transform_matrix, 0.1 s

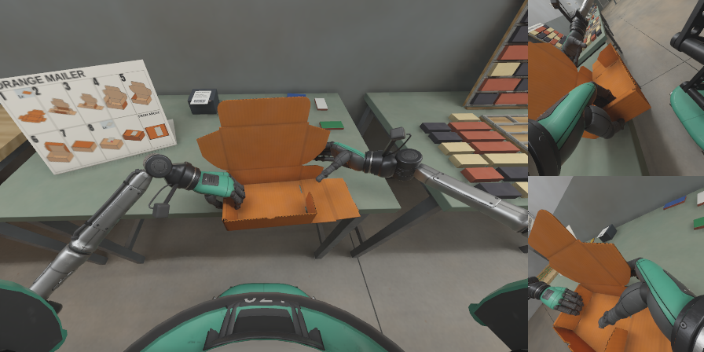R 452 -139 957, -22 92 -34, 98 20 -8, 96, tips 15 -12 123, 21 106 124, 4 107 125, -12 107 121, -29 104 102. L 360 101 872, 0 -13 -99, -10 99 -13, 21, tips 16 -31 123, 20 -66 125, 4 -67 125, -12 -73 121, -27 -64 110. Base. Head 0 48. Camera 112 0 1339, 61 0 -79, 0 -100 0
right matrix: 0.009 0.975 -0.221 0.452 0.346 0.204 0.916 -0.139 0.938 -0.084 -0.336 0.957; gripper: 0.096; thumb: 0.015 -0.012 0.123; index: 0.021 0.106 0.124; middle: 0.004 0.107 0.125; ring: -0.012 0.107 0.121; little: -0.029 0.104 0.102
left matrix: -0.995 -0.105 0.000 0.360 -0.104 0.986 -0.129 0.101 0.014 -0.128 -0.992 0.872; gripper: 0.021; thumb: 0.016 -0.031 0.123; index: 0.020 -0.066 0.125; middle: 0.004 -0.067 0.125; ring: -0.012 -0.073 0.121; little: -0.027 -0.064 0.110
base: 0.000 0.000 0.000
head: -0.001 0.837

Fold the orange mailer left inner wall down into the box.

right matrix: 0.009 0.975 -0.221 0.452 0.346 0.204 0.916 -0.138 0.938 -0.084 -0.336 0.957; index: 0.021 0.106 0.125; ring: -0.013 0.107 0.122; little: -0.029 0.105 0.102
left matrix: -0.994 -0.106 -0.008 0.360 -0.105 0.986 -0.129 0.105 0.021 -0.127 -0.992 0.873; gripper: 0.006; thumb: 0.017 -0.049 0.118; index: 0.021 -0.054 0.122; middle: 0.004 -0.059 0.123; ring: -0.012 -0.070 0.121; little: -0.027 -0.063 0.109
